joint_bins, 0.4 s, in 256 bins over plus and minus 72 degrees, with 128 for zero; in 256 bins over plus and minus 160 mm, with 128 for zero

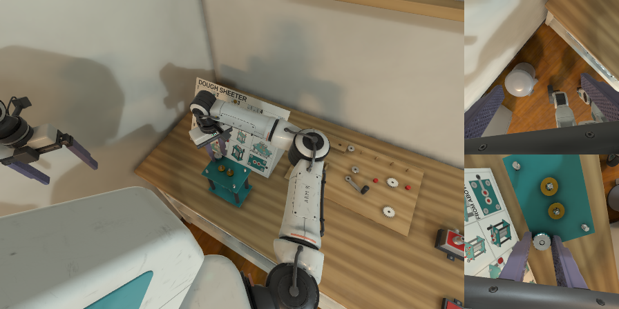R joints 94 36 -85 84 -88 97 -146, 526 -202 176, 1 0 -100, -24 97 0, 34. L joints 131 31 -114 73 123 -99 37, 509 222 348, 0 0 -100, 0 -100 0, 128. Torso joints 392. Base. Camera 44 -180 890, 54 -8 -84, -30 -95 -10

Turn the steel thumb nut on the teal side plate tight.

128 128 128 128 128 128 128 0 128 128 128 128 128 128 128 255 128 128 128 128
